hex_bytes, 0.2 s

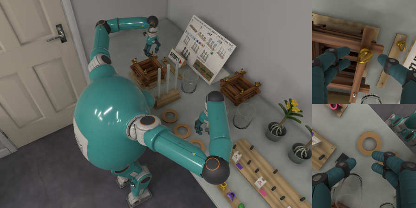R 245 972 619, 0 100 -1, -97 0 23, 25, tips 0 -22 146, 12 21 147, -12 20 146. L -15 1041 1284, 0 100 -1, 75 1 66, 46, tips 0 32 145, 12 -31 146, -12 -31 146. Base. Camera 1178, 1 78 63, 100 -1 0

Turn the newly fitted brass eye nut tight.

800800800800800800CCD8008008008008008008008008008038147FE8017FC2ABA1D800800800800800800800800800800800800
